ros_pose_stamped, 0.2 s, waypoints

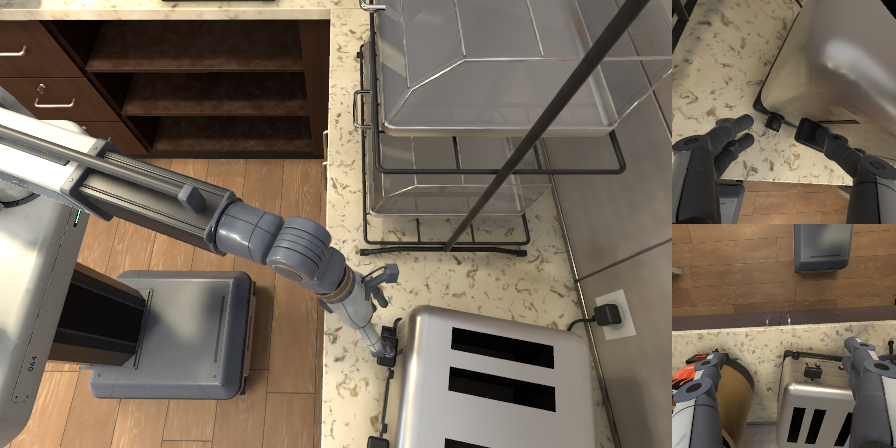R 569 -354 328, 1 0 -100, 0 100 0, 126, tips 0 -75 146, 12 74 147, -12 74 147. L 722 -99 139, 49 -25 -84, 16 -92 36, 68, tips 0 44 145, 12 -41 147, -12 -41 147. Camera 654 -192 782, -1 40 -92, 100 1 -1
right_pose: {position: {x: 0.5692, y: -0.3543, z: 0.3282}, orientation: {x: 0.000, y: 1.000, z: -0.001, w: 0.003}}
right_gripper: {position: 0.1261}
right_thumb: {thumb_x: 0.0000, thumb_y: -0.0749, thumb_z: 0.1456}
right_index: {index_x: 0.0115, index_y: 0.0736, index_z: 0.1467}
right_middle: {middle_x: -0.0115, middle_y: 0.0736, middle_z: 0.1467}
left_pose: {position: {x: 0.7225, y: -0.0987, z: 0.1389}, orientation: {x: 0.950, y: 0.125, z: 0.237, w: 0.161}}
left_gripper: {position: 0.0678}
left_thumb: {thumb_x: 0.0000, thumb_y: 0.0439, thumb_z: 0.1453}
left_index: {index_x: 0.0115, index_y: -0.0410, index_z: 0.1466}
left_middle: {middle_x: -0.0115, middle_y: -0.0410, middle_z: 0.1466}

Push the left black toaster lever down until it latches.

right_pose: {position: {x: 0.5701, y: -0.3548, z: 0.3278}, orientation: {x: 0.000, y: 1.000, z: -0.001, w: 0.003}}
left_pose: {position: {x: 0.7218, y: -0.0994, z: 0.1063}, orientation: {x: 0.952, y: 0.122, z: 0.234, w: 0.155}}
left_gripper: {position: 0.0658}
left_thumb: {thumb_x: 0.0000, thumb_y: 0.0403, thumb_z: 0.1452}
left_index: {index_x: 0.0115, index_y: -0.0405, index_z: 0.1469}
left_middle: {middle_x: -0.0115, middle_y: -0.0405, middle_z: 0.1469}
